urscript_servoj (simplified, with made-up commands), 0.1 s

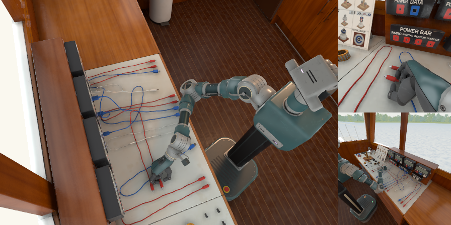R joints 15 45 -28 116 -158 58 -105, 547 -149 818, 26 46 -85, 93 -37 9, 10, tips 18 30 106, 18 66 108, 6 43 74, -10 40 66, -21 39 60. Torso joints 646. Base. Camera 745 -9 1985, -35 -30 -89, -76 64 8
servoj([0.2566, 0.7796, -0.4930, 2.0325, -2.7655, 1.0041, -1.8322])
rq_move(230)
set_thumb([0.018, 0.030, 0.106])
set_index([0.018, 0.066, 0.108])
set_middle([0.006, 0.043, 0.074])
set_ring([-0.010, 0.040, 0.066])
set_little([-0.021, 0.039, 0.060])
set_torso([0.646])
set_base([0.000, 0.000, 0.0000])

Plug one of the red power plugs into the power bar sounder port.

servoj([0.2718, 0.7834, -0.4970, 2.0272, -2.7069, 1.0319, -1.8329])
rq_move(223)
set_thumb([0.016, 0.027, 0.107])
set_ring([-0.010, 0.041, 0.066])
set_base([0.000, 0.000, 0.0005])
